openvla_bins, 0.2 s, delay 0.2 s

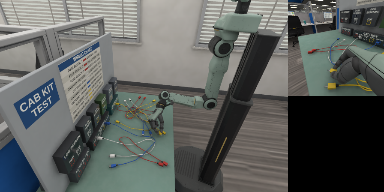R 105 248 1080, 25 97 2, -87 23 -43, 1, tips 21 41 148, 22 69 150, 8 53 78, -14 50 69. Base. Camera 816, 4 -85 -53

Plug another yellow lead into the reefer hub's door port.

117 109 135 128 151 141 0 128 130 126 128 125 126 128 128 128 128 129 128 128 128 128
